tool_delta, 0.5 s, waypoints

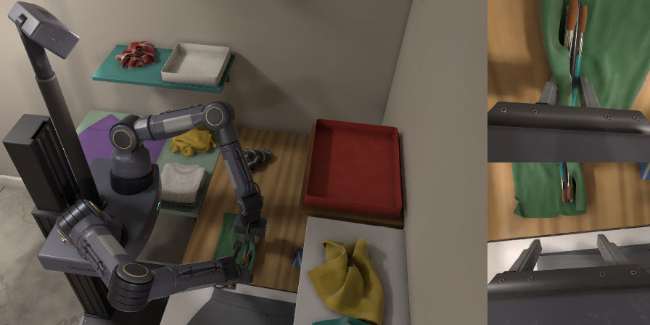R -50 1323 812, 10 88 45, 98 0 -22, 90. L -3 1389 999, 0 100 0, -97 0 23, 31. Base. Camera 2154, -1 70 72, 100 2 0

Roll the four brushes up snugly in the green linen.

R510507507499491499477 L500500500 B500500500
